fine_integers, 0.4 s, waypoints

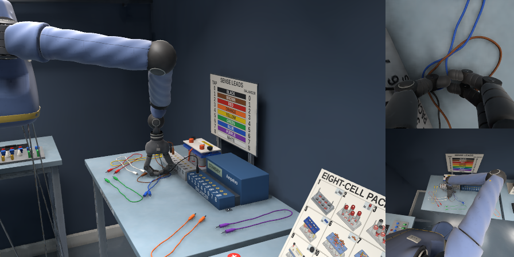R 660 -150 2, 0 0 -100, -94 33 0, 0, tips 0 -10 159, 15 5 160, -15 5 160. Base. Camera 89 -1854 690, 39 89 -25, 91 -41 -2
66017,-14994,203,18183,-25592,-46,0,0,-979,15851,1517,548,15992,-1517,477,15980,0,0,0

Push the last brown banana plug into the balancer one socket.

65965,-14939,372,18178,-25591,-57,0,0,478,14894,1517,-646,15271,-1517,-677,15261,-3,-1,1
